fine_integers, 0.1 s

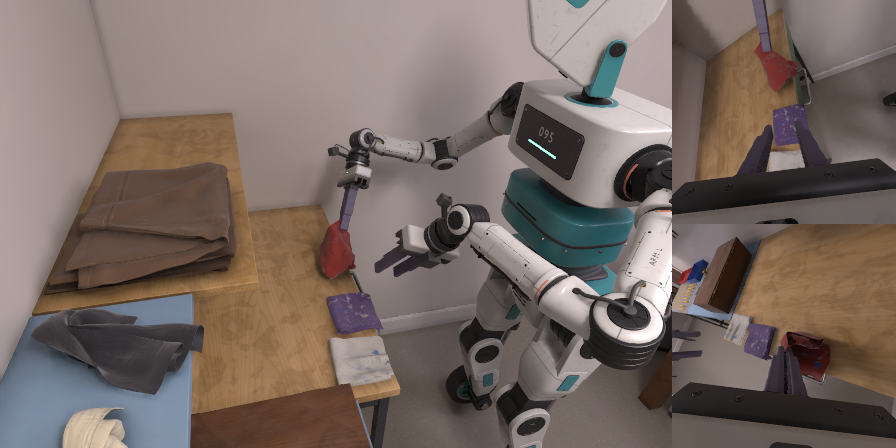R 525 -230 897, 33 60 -73, 19 -80 -56, 2. L 471 18 935, 37 -48 -79, -92 -5 -40, 42. Base. Camera 764 756 1575, -18 -81 -55, -98 20 3
52475,-23003,89708,-24549,-1084,-4979,208,47096,1775,93547,20014,-21189,9874,4173,0,0,0

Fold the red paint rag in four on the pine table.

53126,-22730,91735,-24922,-2487,-5025,0,47543,1839,94899,19698,-20926,10045,4173,5,1,0
